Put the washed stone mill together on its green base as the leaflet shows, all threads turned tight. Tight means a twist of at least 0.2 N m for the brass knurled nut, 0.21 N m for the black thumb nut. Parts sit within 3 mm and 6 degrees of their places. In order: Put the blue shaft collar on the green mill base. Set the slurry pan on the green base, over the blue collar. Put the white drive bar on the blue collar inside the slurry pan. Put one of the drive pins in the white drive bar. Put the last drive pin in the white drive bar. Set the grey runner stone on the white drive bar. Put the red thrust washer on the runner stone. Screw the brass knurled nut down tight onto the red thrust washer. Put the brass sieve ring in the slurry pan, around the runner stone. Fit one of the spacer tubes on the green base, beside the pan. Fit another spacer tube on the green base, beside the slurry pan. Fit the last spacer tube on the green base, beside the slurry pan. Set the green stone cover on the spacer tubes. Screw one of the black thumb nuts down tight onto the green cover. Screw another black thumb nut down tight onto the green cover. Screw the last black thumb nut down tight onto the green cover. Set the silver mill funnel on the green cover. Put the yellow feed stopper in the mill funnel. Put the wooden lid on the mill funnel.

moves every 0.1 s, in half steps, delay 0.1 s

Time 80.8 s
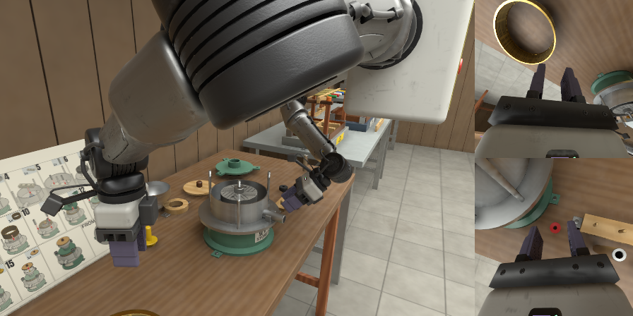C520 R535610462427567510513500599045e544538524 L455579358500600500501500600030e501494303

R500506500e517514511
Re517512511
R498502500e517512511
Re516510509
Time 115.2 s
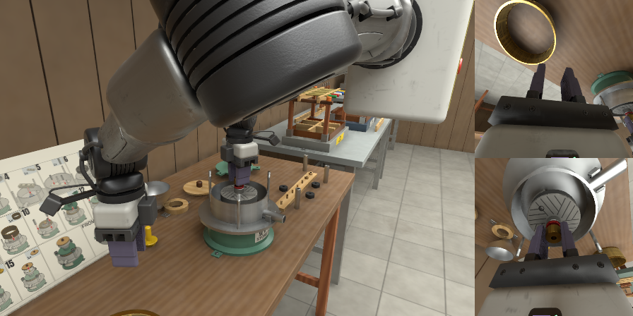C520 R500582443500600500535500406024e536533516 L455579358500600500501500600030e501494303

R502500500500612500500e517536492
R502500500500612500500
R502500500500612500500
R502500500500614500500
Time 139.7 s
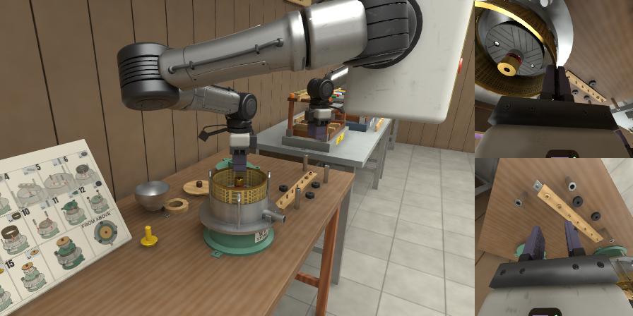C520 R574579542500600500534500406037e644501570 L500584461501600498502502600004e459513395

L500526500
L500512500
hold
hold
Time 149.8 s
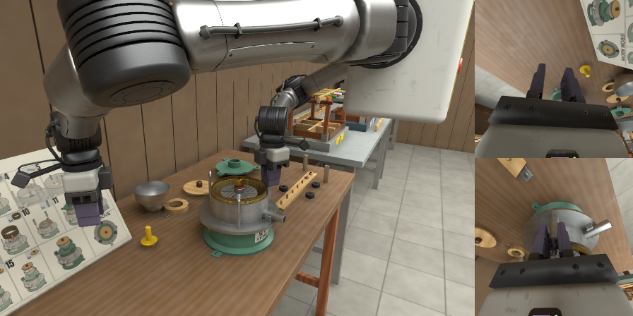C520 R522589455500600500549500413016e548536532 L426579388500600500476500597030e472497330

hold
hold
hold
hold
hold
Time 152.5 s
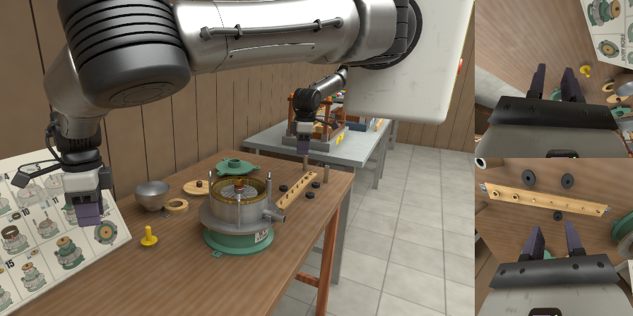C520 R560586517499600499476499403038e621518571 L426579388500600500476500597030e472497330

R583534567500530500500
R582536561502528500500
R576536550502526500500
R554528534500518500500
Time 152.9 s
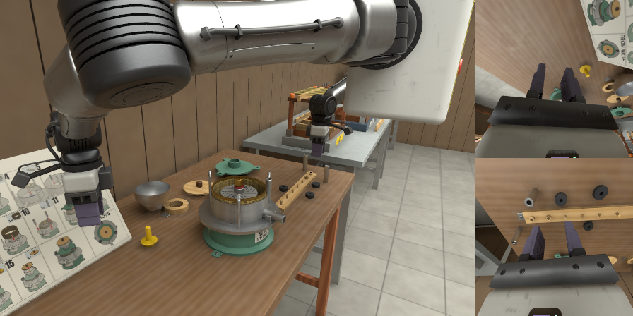C520 R578594531499600500456500410038e642510569 L426579388500600500476500597030e472497330

R530518518500510500500
R514512507
R507508503500502500500
R502506502
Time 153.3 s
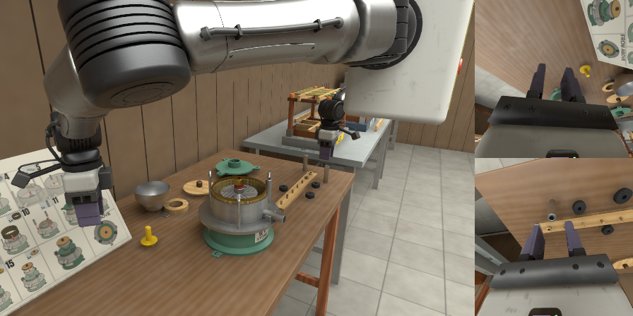C520 R584598534499600500449500414038e645509568 L426579388500600500476500597030e472497330

hold
R500502500
hold
hold
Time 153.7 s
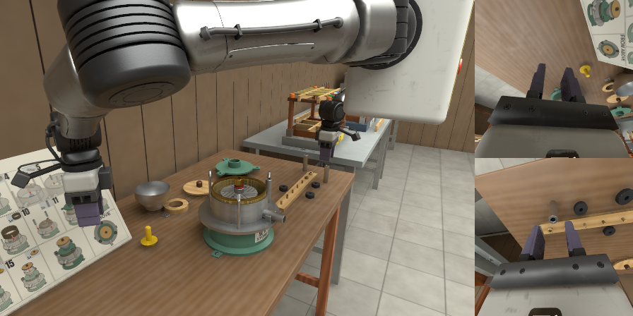C520 R584598534499600500449500414038e645509568 L426579388500600500476500597030e472497330

hold
R500512500
R500526500
R500536498e480514504
R500538498500502500462e478514504
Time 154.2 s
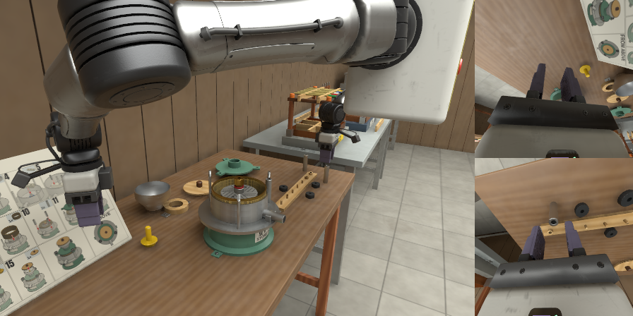C520 R584602534499600500449500414038e643511568 L426579388500600500476500597030e472497330

R498534500500500500500e484520499
R500528500
R500516500
hold
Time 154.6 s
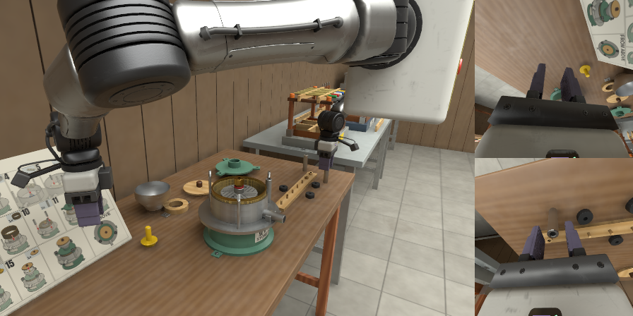C520 R584609534500600500449500414030e641514568 L426579388500600500476500597030e472497330

hold
hold
hold
hold
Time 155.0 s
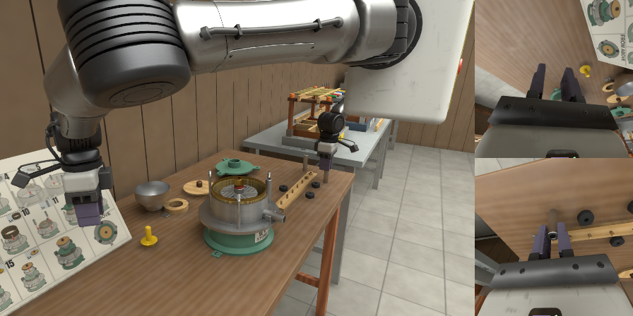C520 R584609534500600500449500414016e641514568 L426579388500600500476500597030e472497330

R498488498
R495476495
R478468484
R457464470
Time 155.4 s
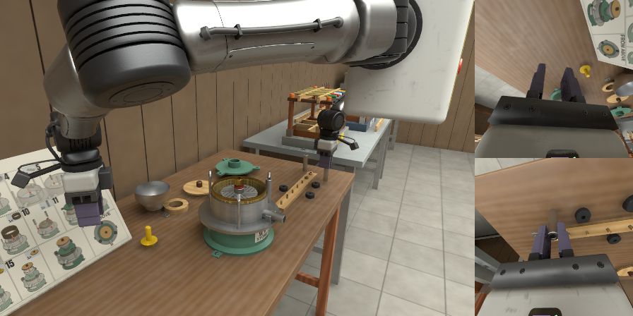C520 R583605533500600500449500414016e641513568 L426579388500600500476500597030e472497330

R435458454
R423456444
R418456441e411534506
R418458439e403532504
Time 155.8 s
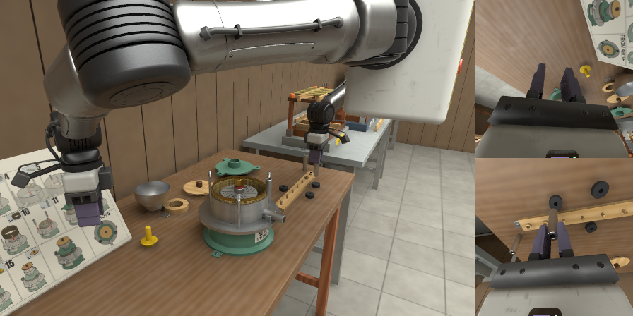C520 R567596522500600500449500414016e626520570 L426579388500600500476500597030e472497330

R418460439
R420462439
R418462439
R418464439
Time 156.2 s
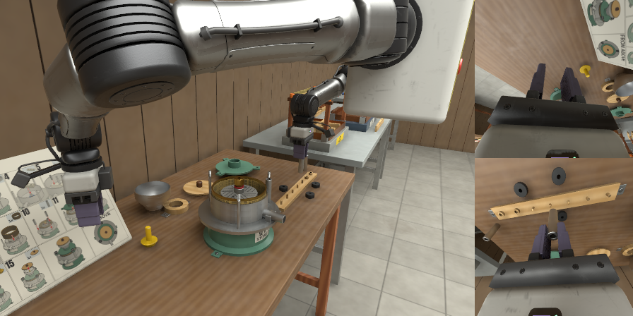C520 R550587509500600500449500414016e604527568 L426579388500600500476500597030e472497330

R416464440e388516474
R416464440e389508468
R416464440e394506461
R416466438e397504456
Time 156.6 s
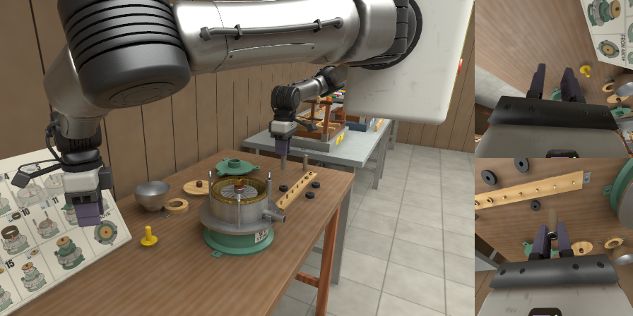C520 R531579496500600500449500414016e581529561 L426579388500600500476500597030e472497330

R418468437e402500451
R418466437e406494448
R416466438
R416468440
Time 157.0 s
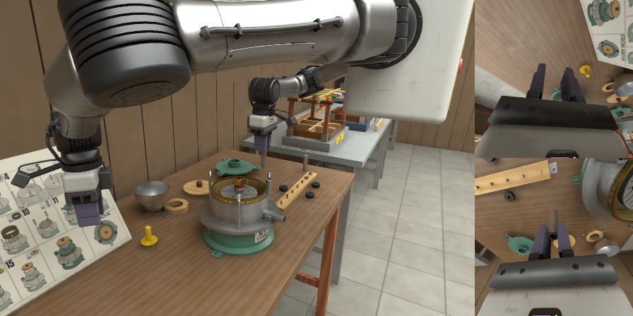C520 R514572482500600500449500414016e560529550 L426579388500600500476500597030e472497330

R416468438
R418470437
R416470438
R416472440
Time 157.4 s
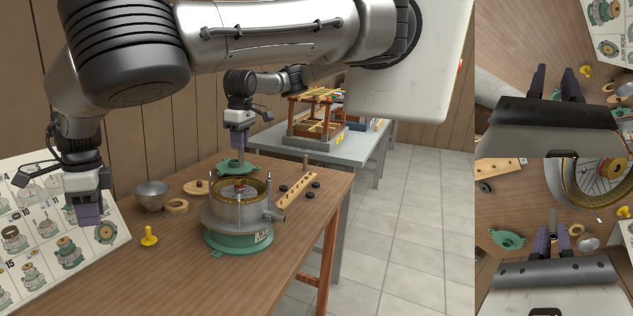C520 R495566469500600500449500414016e543525535 L426579388500600500476500597030e472497330

R418478441
R426482446e449474431
R447490460
R469496478
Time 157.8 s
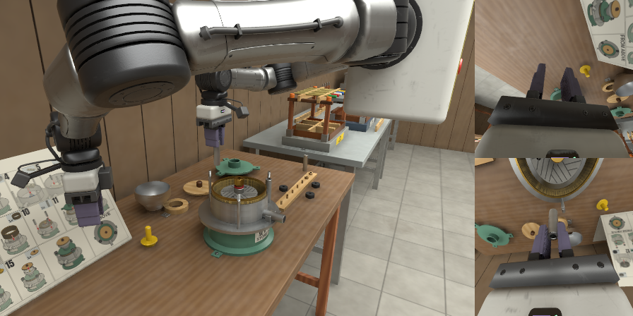C520 R480562458500600500449500414016e532521520 L426579388500600500476500597030e472497330

R486502491
R493504495
R495504497
R498504498
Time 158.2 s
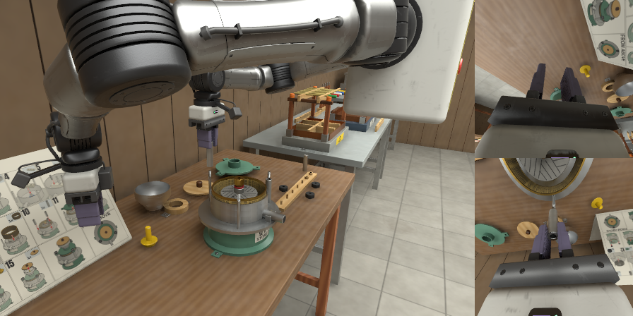C520 R478562456500600500449500414016e531521518 L426579388500600500476500597030e472497330

hold
hold
hold
R500504502500502502500
R500508500
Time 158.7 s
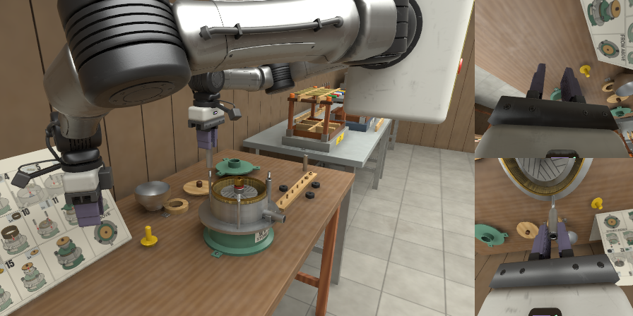C520 R478562456499600500449500414016e531521518 L426579388500600500476500597030e472497330

R502512500
R502512500
R500512500
R498510500
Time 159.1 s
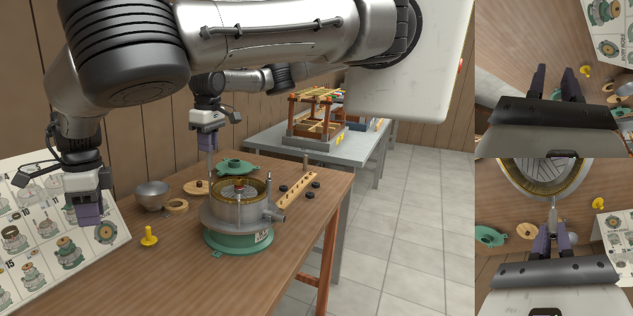C520 R478565456499600500448499414016e532522518 L426579388500600500476500597030e472497330

R500506500
hold
hold
hold
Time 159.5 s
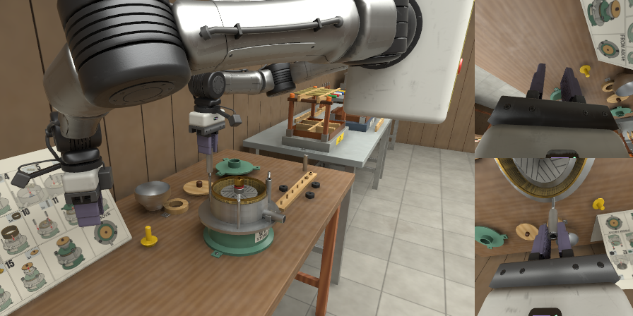C520 R478566456499600500448499414016e532523518 L426579388500600500476500597030e472497330

R500514500
R500530500
R500544500
R500550500
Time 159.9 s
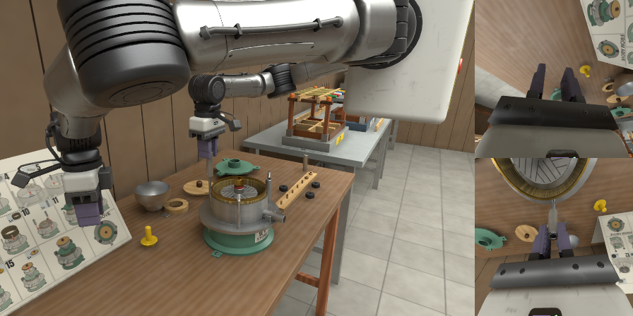C520 R478572456499600500448499414016e533526517 L426579388500600500476500597030e472497330

R500552500
R500552500
R500552500
R500550500e504516491
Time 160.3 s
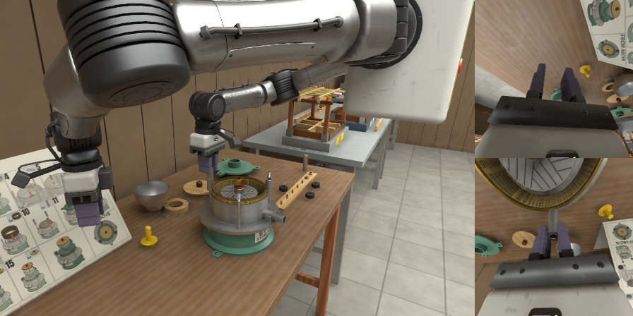C520 R478583456499600500448499414016e535531515 L426579388500600500476500597030e472497330

R500538500
R500524500
R500512500
hold
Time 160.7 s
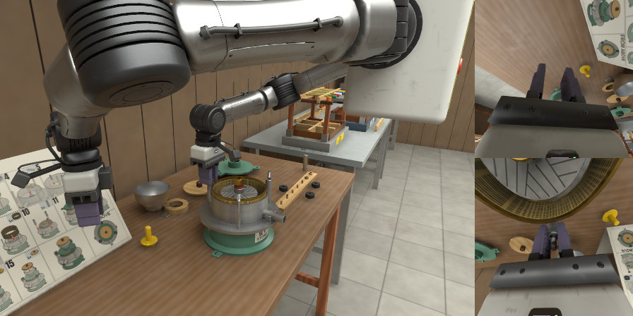C520 R478589456499600500448499414016e535533514 L426579388500600500476500597030e472497330

hold
R500500500500500500512
hold
hold
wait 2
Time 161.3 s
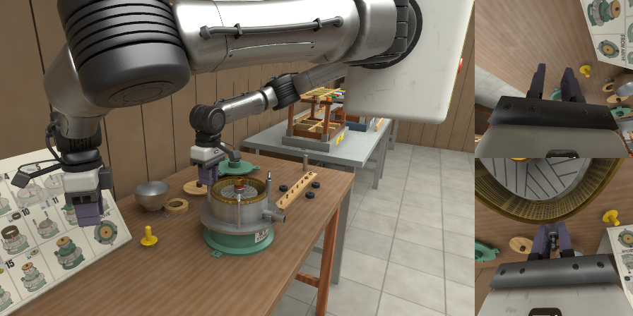C520 R478589456499600500448500414026e535533514 L426579388500600500476500597030e472497330

hold
hold
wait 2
R500498500
R500484500
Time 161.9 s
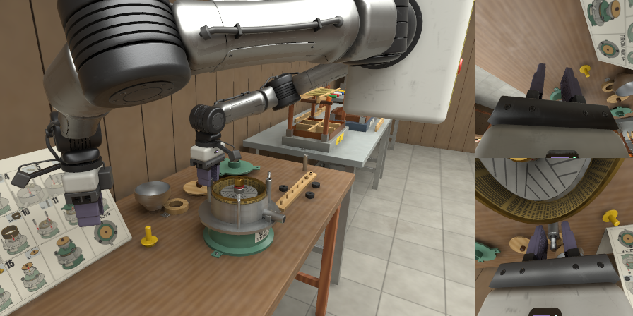C520 R478589456499600500448499414028e535533514 L426579388500600500476500597030e472497330

R500466500
R498448500
R500440502500498500510
R513448514500492500500
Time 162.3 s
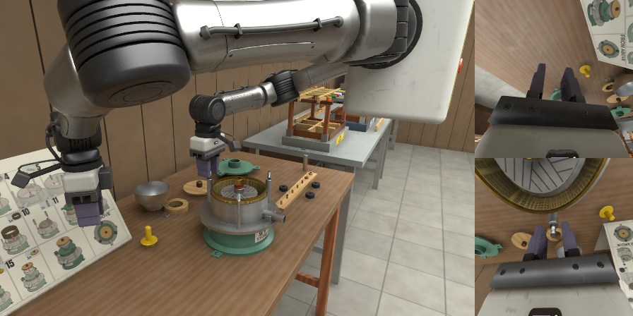C520 R478579456499600500449499414028e534529516 L426579388500600500476500597030e472497330

R526466529500484498500
R543482548500474498500
R551490561500466500500e536486574
R559498567500462500500
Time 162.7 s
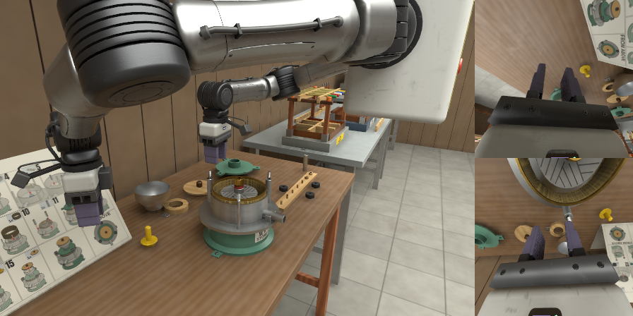C520 R486574465499600500465499406038e539526528 L426579388500600500476500597030e472497330

R559504569500462498500
R559508567500462498500
R559508567500462500500
R559508567502462500500
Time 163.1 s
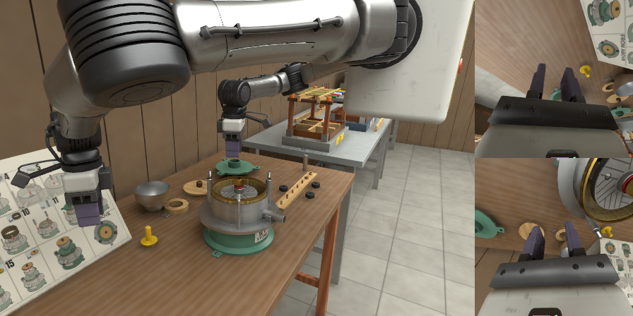C520 R499575480499600499493499400038e551525544 L426579388500600500476500597030e472497330

R559510569502462500500
R559512567500462500500e563482558
R559512567500464498500e565480556
R559512567500464498500e568480551
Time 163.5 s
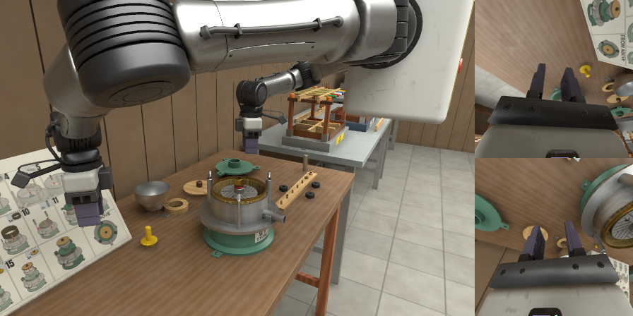C520 R512577495499600500521500402038e565521557 L426579388500600500476500597030e472497330

R557512566500462500500
R557514568502462500500
R559514567502462500500
R559514567500462500500
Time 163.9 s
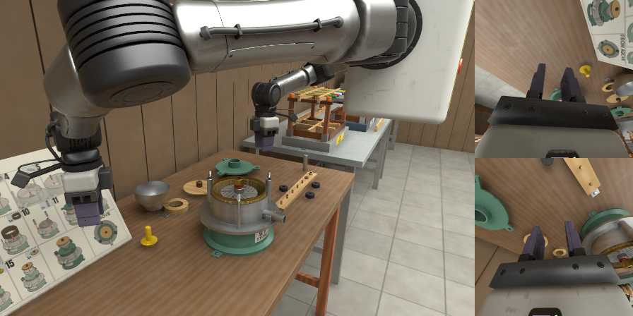C520 R524580509499600500547500412038e581518566 L426579388500600500476500597030e472497330

R559516567500462500500
R559516567500464498500
R558516566500464498500
R559518567500462500500
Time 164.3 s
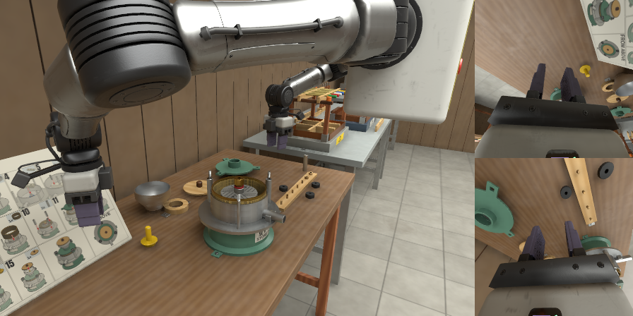C520 R537583523500600499570500428038e599514572 L426579388500600500476500597030e472497330

R559518567500462500500e579474514
R559518567502462500500e573474509
R557518568502462500500e573476505
R557520568500462500500
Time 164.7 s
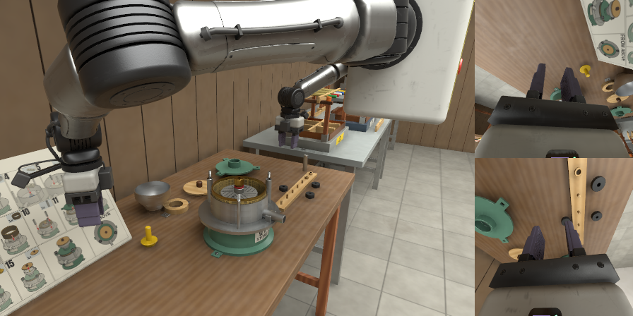C520 R549587538500600500587500451038e615508574 L426579388500600500476500597030e472497330

R559522567500462500500
R559522567500462500500
R558524566500462500500
R557526566502462500500
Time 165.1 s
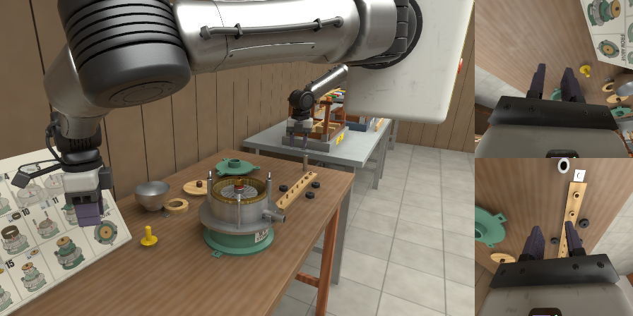C520 R562592553500600499597500477038e630505573 L426579388500600500476500597030e472497330

R553526560502466500500
R538522545500474500500
R522516526500484500500
R511510512
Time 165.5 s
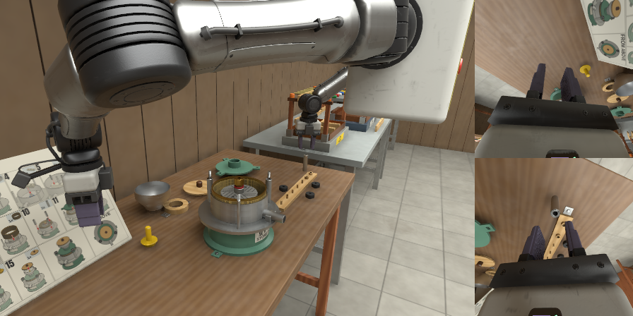C520 R571597562500600500600500496038e637504572 L426579388500600500476500597030e472497330

R505508505500496500500
hold
R500502502
hold
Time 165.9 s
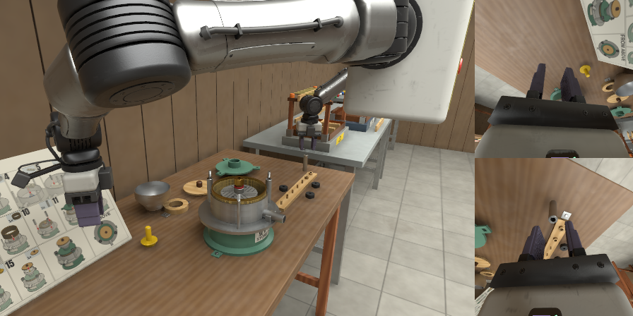C520 R571598563500600500600500498038e637504572 L426579388500600500476500597030e472497330

R500502500
hold
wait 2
R500512500
R498526500
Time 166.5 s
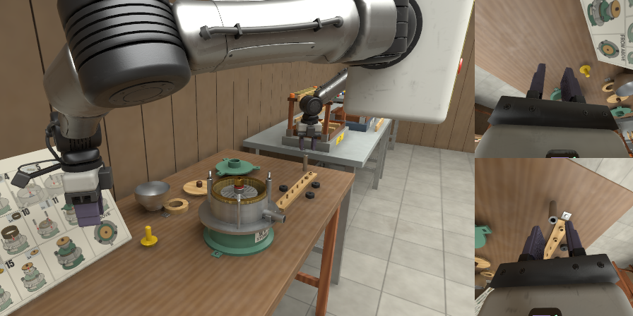C520 R571599563500600500600500498038e636504572 L426579388500600500476500597030e472497330

R500534500
R500536500500500500462
R500536500e480508504
R500530500
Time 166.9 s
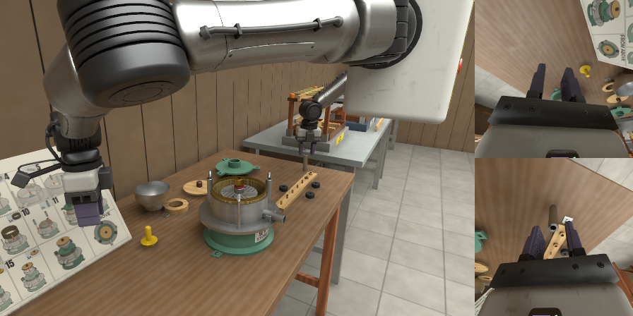C520 R571606563500600500600500498038e632507572 L426579388500600500476500597030e472497330

R500516500
hold
hold
hold
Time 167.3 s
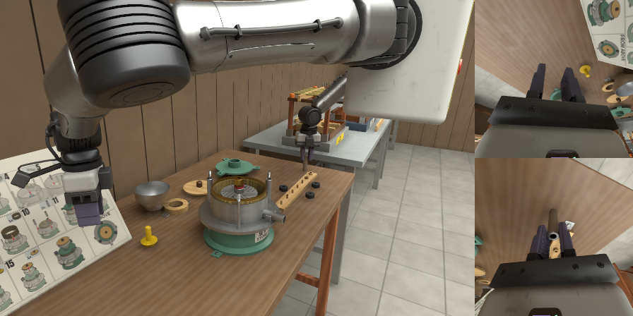C520 R571609563500600500600500498017e631508572 L426579388500600500476500597030e472497330

hold
R500482500
R498462498
R494438489
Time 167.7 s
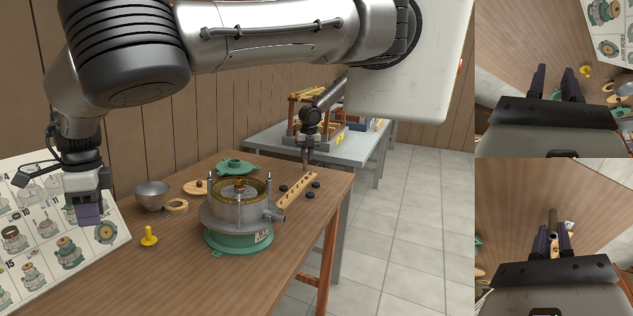C520 R571606563500600500600500498016e633506572 L426579388500600500476500597030e472497330

R487420476
R479416455
R469420439
R462428426
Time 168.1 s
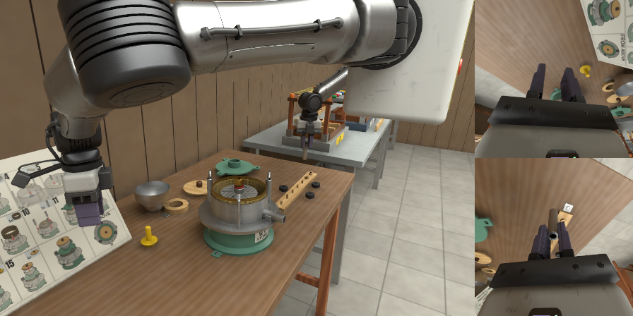C520 R568590556500600500600500498016e636502572 L426579388500600500476500597030e472497330

R459438421
R458448415e443500512
R457454411e427502511
R455458409e416506509
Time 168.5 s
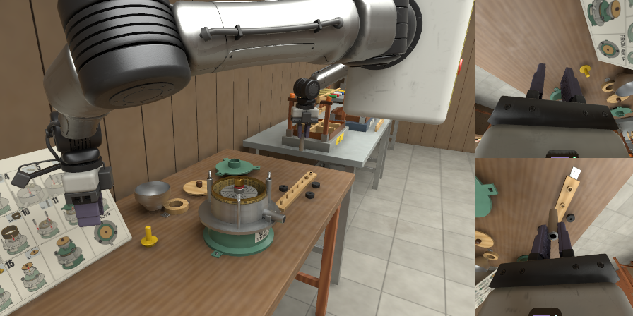C520 R559577539500600500600500498016e625502574 L426579388500600500476500597030e472497330

R454464407e407512505
R454468405e396514499
R452472404e386514493
R452474404e380514484
